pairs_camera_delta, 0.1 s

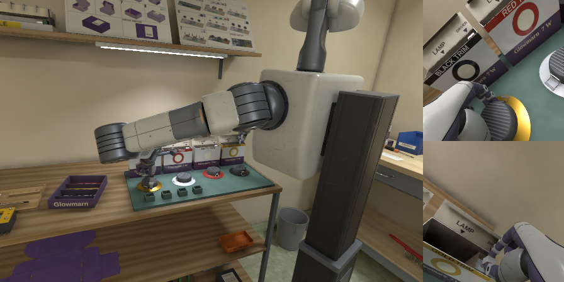R 174 -8 1406, -12 91 41, -37 -42 83, 1, tips 15 35 124, 16 57 125, 6 45 63, -10 42 56, -22 42 51. L -283 184 1103, -7 95 31, 38 31 -87, 70, tips 15 -1 125, 24 -85 126, 7 -87 125, -10 -40 66, -21 -39 59. Camera 564, 7 -95 -31

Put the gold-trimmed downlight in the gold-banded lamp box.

R: position x=+0 y=+2 z=+0 rotation rx=+0.1 ry=+0.0 rz=+0.0 grip=-1 thumb thumb_x=+1 thumb_y=+14 thumb_z=-5 index index_x=+2 index_y=-14 index_z=-5 middle middle_x=+0 middle_y=+0 middle_z=+0 ring ring_x=+0 ring_y=+0 ring_z=+0 little little_x=+0 little_y=+0 little_z=+0 | L: position x=+0 y=+0 z=+0 grip=-17 thumb thumb_x=+0 thumb_y=-8 thumb_z=+1 index index_x=+0 index_y=+2 index_z=+0 middle middle_x=+0 middle_y=+4 middle_z=+0 ring ring_x=+0 ring_y=-1 ring_z=-2 little little_x=+1 little_y=+0 little_z=+0
